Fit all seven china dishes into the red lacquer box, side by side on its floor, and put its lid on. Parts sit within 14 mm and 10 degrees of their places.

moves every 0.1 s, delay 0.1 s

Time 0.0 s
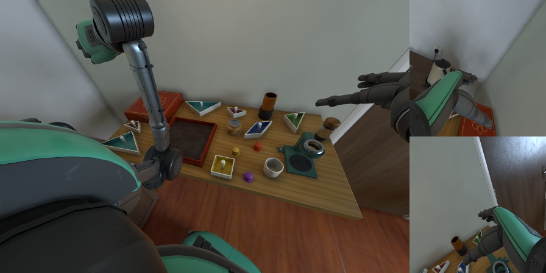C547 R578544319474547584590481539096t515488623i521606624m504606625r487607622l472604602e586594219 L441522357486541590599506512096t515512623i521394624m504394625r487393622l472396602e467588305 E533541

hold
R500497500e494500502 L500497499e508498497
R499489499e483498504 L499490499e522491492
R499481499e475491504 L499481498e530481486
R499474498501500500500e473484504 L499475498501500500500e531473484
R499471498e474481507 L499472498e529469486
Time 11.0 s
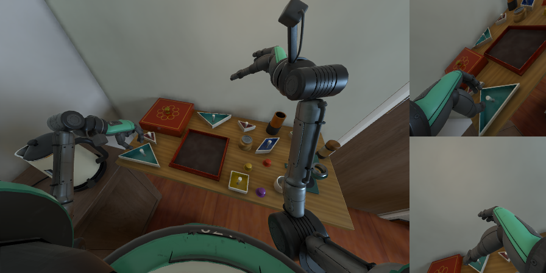C551 R531544352441547566566481573096t515488623i521606624m504606625r487607622l472604602e553599257 L429612332501600499440500420028t515474624i524431625m506432625r490460566l479461560e418601241 E508548

L501502500501502500500
L500501500500501500500
L500500500
hold
hold
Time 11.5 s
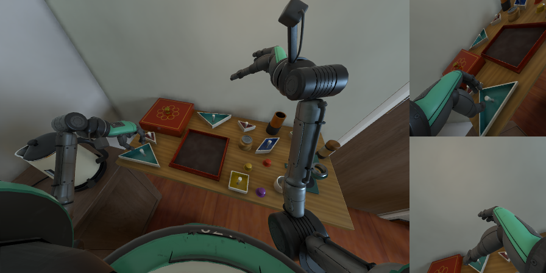C551 R531544353441547566566481573096t515488623i521606624m504606625r487607622l472604602e553599257 L430613332500600500438500421028t515474624i524431625m506432625r490460566l479461560e418601241 E508548

L500500500
L500502500
L500507501500499500500
L501512501t500498500i500503500m500502500
L501517500t500495499i500503499m500502499
L500520500t500498500i500502500m500502500
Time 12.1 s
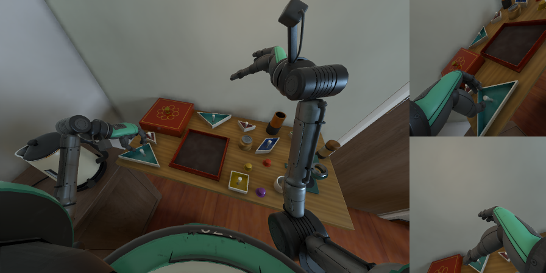C551 R531544352441547566566481573096t515488623i521606624m504606625r487607622l472604602e553599257 L430618332500600500439500421024t515473624i524434625m506434625r490460566l479461560e419602239 E508548

L500518500t500496499i500502499m500503499r500500499
L500514500t501490498i499505499m500505499r500500497l500500498
L500508500t500499500i500501500m500501500r499500500l500499500
L500504500t500504501i500498501m500498501r500500501l500500501
Ll500500501
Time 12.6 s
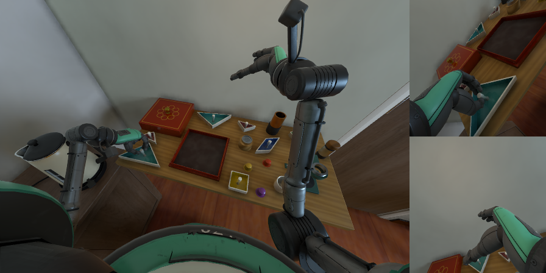C551 R531544352441547566566481573096t515488623i521606624m504606625r487607622l472604602e553599257 L430624333500600500439500421020t515470624i523435625m506435625r490460566l479461560e420602237 E508548

hold
hold
Lt500495500i500505500m500505500
hold
Li500505500m500505500
Lt500496500i500505500m500505500
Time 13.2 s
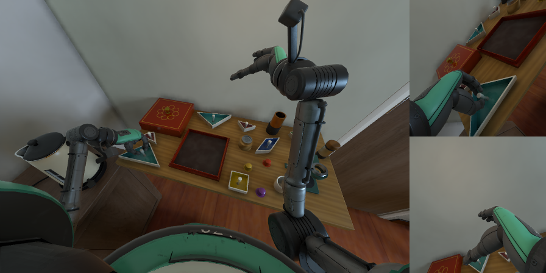C551 R531544352441547566566481573096t515488623i521606624m504606625r487607622l472604602e553599257 L430624333500600500439500421013t515467624i523439625m506439625r490460566l479461560e420602237 E508548

Li500505500m500505500
Lt500497500i500506500m500505500
Lt500501500i500501500m500501500
Lt500495498i500503498m500502498r500500499
L500500499500500501500t501488496i499504497m499504497r500500497l500500498
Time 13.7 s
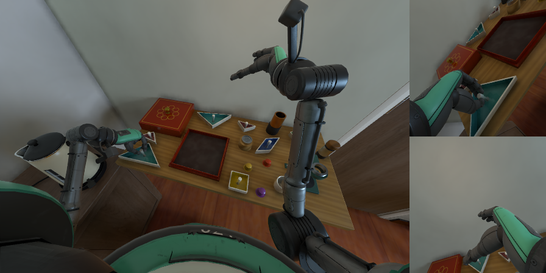C551 R531544352441547566566481573096t515488623i521606624m504606625r487607622l472604602e553599257 L430624333500600500439500421008t515467624i524443626m507443625r490460566l479461560e420602237 E508548

Lt501485495i499506497m499506497l501500497
Lr500500497
Li498507498r500500497l501499497
Lr500500497
Lr500500497l500500498
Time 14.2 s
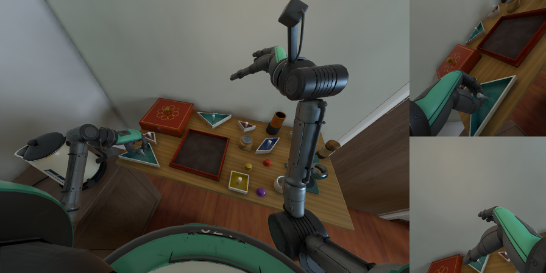C551 R531544352441547566566481573096t515488623i521606624m504606625r487607622l472604602e553599257 L430625332499600500439500421005t515464624i523443625m506444625r491460561l479460555e420602237 E508548

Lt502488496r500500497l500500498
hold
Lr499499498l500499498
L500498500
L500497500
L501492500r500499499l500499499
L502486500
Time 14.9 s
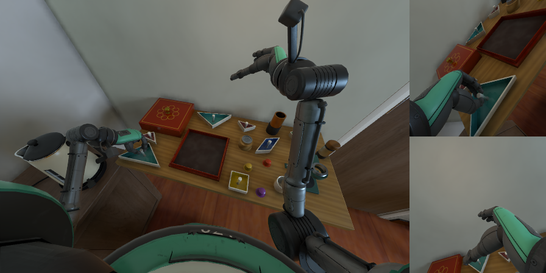C551 R531544352441547566566481573096t515488623i521606624m504606625r487607622l472604602e553599257 L430624332500600500439500421005t515464624i523443625m506445625r490459558l478459552e420602237 E508548

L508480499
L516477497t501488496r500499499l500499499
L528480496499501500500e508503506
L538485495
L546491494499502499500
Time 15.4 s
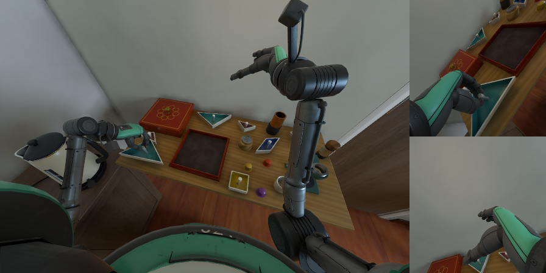C551 R531544352441547566566481573096t515488623i521606624m504606625r487607622l472604602e553598257 L439615331500600500439499421000t516458622i523446624m506447623r490458556l478458551e422603240 E508548

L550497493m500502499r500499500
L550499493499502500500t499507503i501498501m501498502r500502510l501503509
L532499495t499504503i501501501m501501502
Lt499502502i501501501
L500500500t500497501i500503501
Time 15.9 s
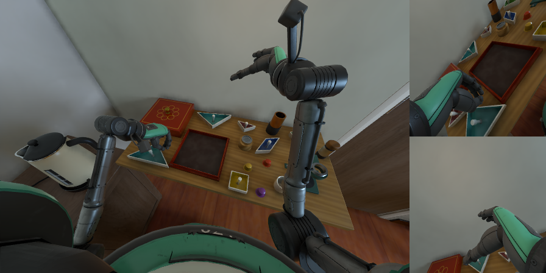C551 R531544353441547566566481573096t515488623i521606624m504606625r487607622l472604602e553599257 L460613328499600498437498423000t515461624i523447625m506448625r490460565l479461559e427604241 E508548

L499500500t500499500i500500501m500496500
Lt500507500i500492500m500490500
L499500500500501500500t500513500i500489499m500486500
L494502502500503500500t500514500i500486500m500487500
L487504504500505500500i500490500
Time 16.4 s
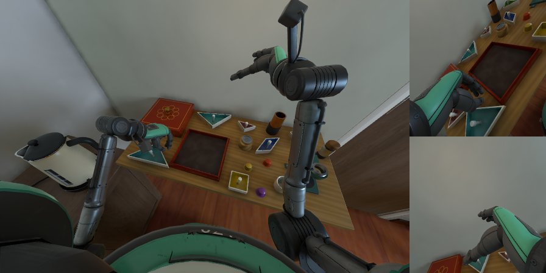C551 R531544352441547566566481573096t515488623i521606624m504606625r487607622l472604602e553599257 L459614329499600498435498424019t515470624i523437625m507435625r490460566l479461560e427604241 E508548

L479507506499508500500
L472509508499512500500
L469510509499514500500
L468510509499514500500
L472509508499511500500
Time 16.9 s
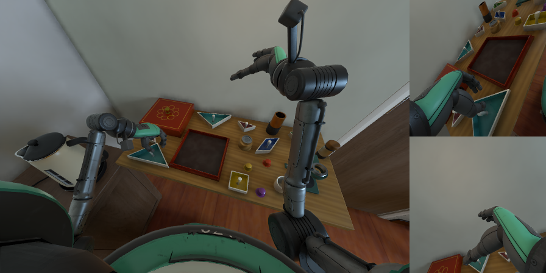C551 R531544353441547566566481573096t515488623i521606624m504606625r487607622l472604602e553599257 L446618332499600497422497437028t515475624i523432625m507432625r490460566l479461560e418601246 E508548

L479507506500509500500
L487504503500506500500
L493501501
L498500501
L500500500500500500500
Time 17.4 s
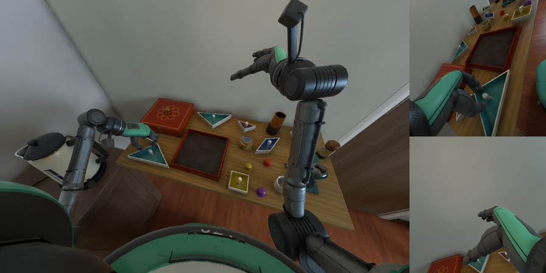C551 R531544352441547566566481573096t515488623i521606624m504606625r487607622l472604602e553599257 L438620335499600496416497446028t515475624i523432625m507432625r490460566l479461560e415599248 E508548

hold
hold
L501500499
L502501497501500500500
L503502495502500500500
L503504495503500499500t500497500i500502500m500502500e506504490
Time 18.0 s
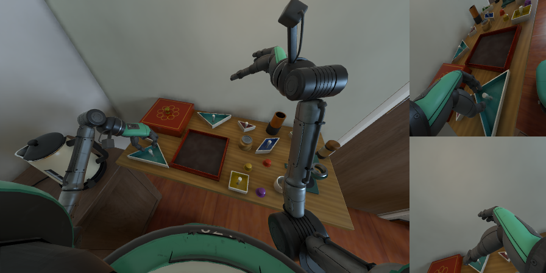C551 R531544353441547566566481573096t515488623i521606624m504606625r487607622l472604602e553599257 L439621333499600498416498447028t515475624i523432625m507432625r490460566l479461560e415599246 E508548

L502506496t500496500m500501500e506504492
L501507497501500500500t500498500m500501500
L500506499t500496499i500502499m500502499
L501505500t500501500i500501500m500501500
Lt500501500
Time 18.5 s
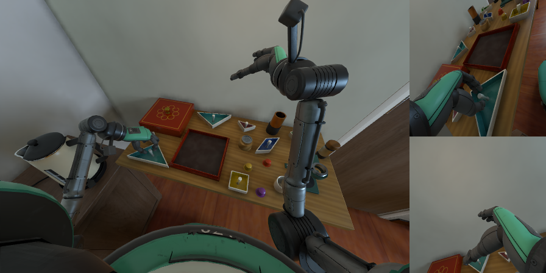C551 R531544353441547566566481573096t515488623i521606624m504606625r487607622l472604602e553599257 L439624332500600500416500446021t515471624i523435625m507434625r490460566l479461560e417600243 E508548

L500501500
hold
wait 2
Lt500496500i500505500m500504500
hold
Lt500496500i500505500m500504500
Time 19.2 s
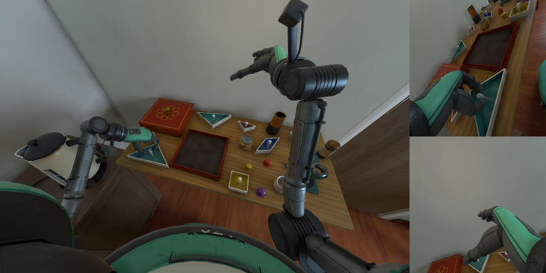C551 R531544352441547566566481573096t515488623i521606624m504606625r487607622l472604602e553599257 L439624332500600500416500447017t515469624i523438626m507437625r490460566l479461560e417601243 E508548

Lt500496500i500505500m500505500
Li500505500
Lt500496500i500506500m500505500
Lt500496500i500502500m500505500
Lt500501500i500500499m500505500
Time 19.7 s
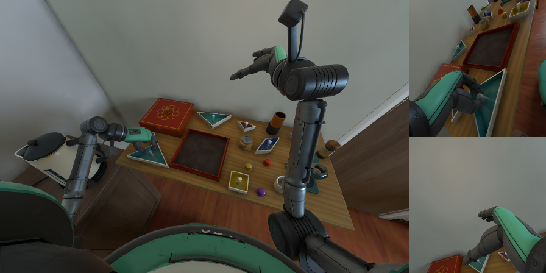C551 R531544352441547566566481573096t515488623i521606624m504606625r487607622l472604602e553599257 L439624332500600500416500447008t515466625i524443626m507443626r490460566l479461560e417601243 E508548

Lt500496499i499504499m500501499
Lt501491497i499507498m499502498r500500498l500500498
Lt501488496m499503498r500500497l501500497
Li499506498
Lm500504498r500500497l501499497
Lt501490497r500500497
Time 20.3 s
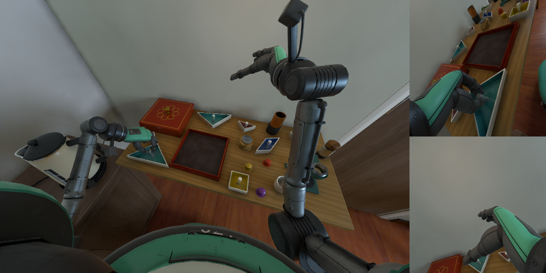C551 R531544352441547566566481573096t515488623i521606624m504606625r487607622l472604602e553599257 L439624332500600500416500447006t515465624i524445626m506443625r490460563l479461557e417601243 E508548

Li498506498l500500498
Lt501489497i498507498r500500497l500500498
Ll500500498
Lr500499497l500499498
L500499500t502488496m500505498l500499498
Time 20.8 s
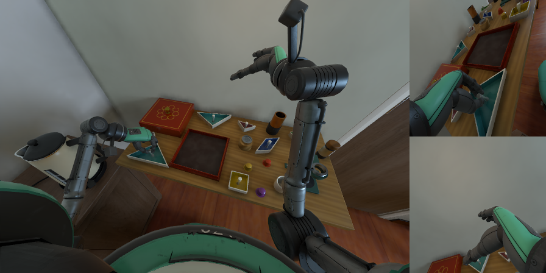C551 R531544352441547566566481573096t515488623i521606624m504606625r487607622l472604602e553599257 L439624332500600500416500447005t515465624i524445626m506444625r490459558l479459553e417601243 E508548

L500495500i499507497
L500489500t502487496r499499499l500499499
L502481500i498508497l500499499
L504475499t502486495r500499499
L510474498r500499499
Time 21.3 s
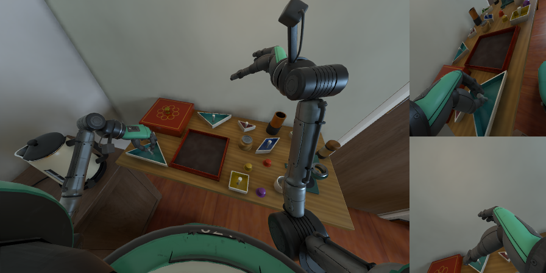C551 R531544352441547566566481573096t515488623i521606624m504606625r487607622l472604602e553599257 L441617332500600500416500446005t515465624i524445626m506444625r490458556l478458551e416600245 E508548

L520478497500501500500
L531484495499501500500r500499499
L541491493498501500500e514505506
L548495492e518506505
L551497493499502499500e519506506
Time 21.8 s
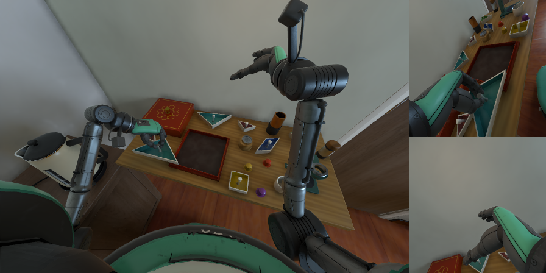C551 R531544352441547566566481573096t515488623i521606624m504606625r487607622l472604602e553599257 L457612330499600498415499448005t515465624i524445626m506443625r490457556l478458551e421601249 E508548

L552498492499502499500e519505507
L551498492e520504507
L549498492499501500500e520504508
L545500493498502500500e520503508
L537502494
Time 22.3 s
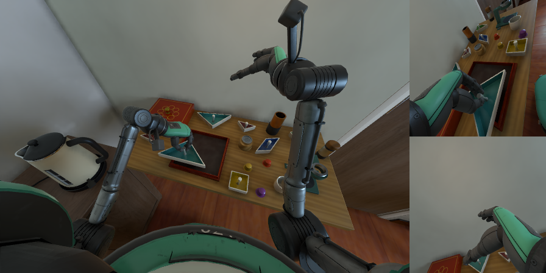C551 R531544352441547566566481573096t515488623i521606624m504606625r487607622l472604602e553599257 L485612325499600495413497451005t515464624i524445626m506443625r490457556l478458551e431604253 E508548

L526502496e507501503
L514502497500500499500e497499503
L506501499i498509496e491498504
Le492498503
hold
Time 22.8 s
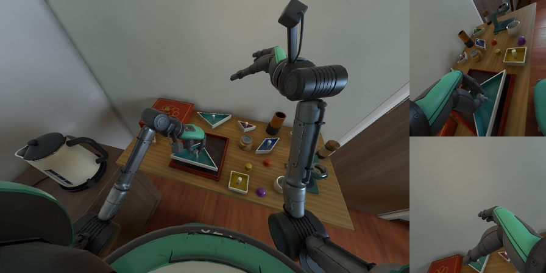C551 R531544353441547566566481573096t515488623i521606624m504606625r487607622l472604602e553599257 L491613325500600495413498451005t515465624i524445626m506444625r490457556l478458551e430603255 E508548

hold
L500499499
L500500500499501499500
L499501500498501498500
L499502501
